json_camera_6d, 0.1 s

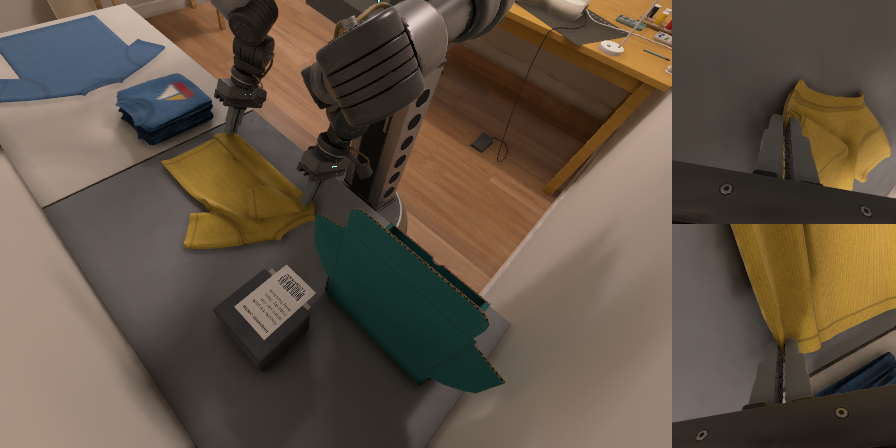R -269 -243 867, -41 74 53, -59 22 -77, 5. L -63 -56 764, -41 74 53, -60 23 -77, 4. Base. Camera 625, 10 -56 -82
{"right": {"position": [-0.269, -0.243, 0.867], "rotation": [0.691, 0.631, -0.351, -0.595, 0.222, -0.773], "gripper": 0.005}, "left": {"position": [-0.063, -0.056, 0.764], "rotation": [0.692, 0.631, -0.350, -0.596, 0.226, -0.771], "gripper": 0.004}, "base": [0.000, 0.000, 0.000]}

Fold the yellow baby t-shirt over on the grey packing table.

{"right": {"position": [-0.265, -0.247, 0.869], "rotation": [0.691, 0.633, -0.349, -0.611, 0.253, -0.750], "gripper": 0.007}, "left": {"position": [-0.059, -0.059, 0.767], "rotation": [0.688, 0.635, -0.351, -0.611, 0.247, -0.752], "gripper": 0.006}, "base": [0.000, 0.000, 0.000]}
